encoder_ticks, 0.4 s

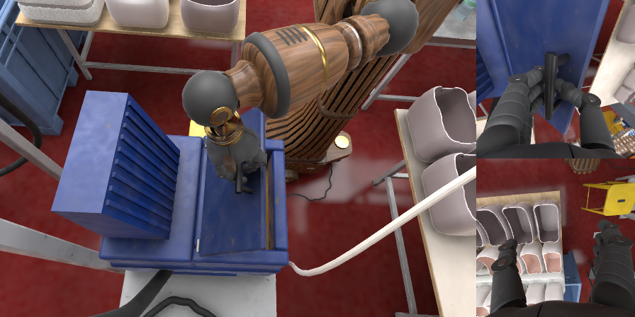R joints -6 144 117 -41 63 108, 436 -370 1369, 0 0 -100, 0 100 0, 126, tips 0 -75 145, 23 74 147, 0 74 147, -23 74 147. L joints -25 126 53 123 -103 -30, 410 718 1420, -30 3 -95, -96 0 30, 0, tips 0 4 142, 23 -5 145, 0 -9 146, -23 -4 144. Torso joints 939. Camera 457 951 1980, -5 -41 -91, -100 -3 7
1985,3690,3385,1586,2761,3272,126,0,-75,145,23,74,147,0,74,147,-23,74,147,1759,3485,2654,3450,879,1704,0,0,4,142,23,-5,145,0,-9,146,-23,-4,144,939

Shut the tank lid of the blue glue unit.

1984,3687,3383,1583,2762,3273,126,0,-75,145,23,74,147,0,74,147,-23,74,147,1790,3449,2714,3384,849,1733,3,0,11,145,23,-9,147,0,-9,147,-23,-10,146,939
